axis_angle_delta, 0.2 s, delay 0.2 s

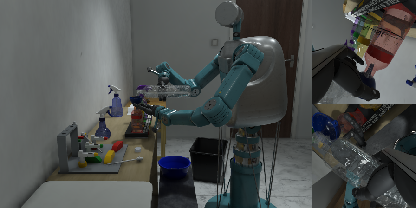R 463 66 985, -11 99 0, 2 0 -100, 43, tips 14 16 123, 20 78 125, 3 69 128. L 593 74 921, 93 -17 34, 12 98 17, 50, tips 15 -2 125, 15 -91 125, 6 -43 74. Base. Camera 401 1464 1225, 7 -98 -21, -100 -7 -2

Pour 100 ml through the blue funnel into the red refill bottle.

right position: -0.1 0.0 -1.3; rotation: 0.13 -0.99 0.00 6.1; gripper: 2.8; thumb: 0.2 2.3 -0.4; index: 0.0 -1.1 -0.1; middle: 0.1 -2.1 -0.7
left position: 0.0 0.0 0.0; rotation: 0.30 -0.95 0.04 0.1; gripper: 5.1; thumb: 0.0 0.0 0.0; index: 0.0 0.0 0.0; middle: 0.0 0.0 0.0
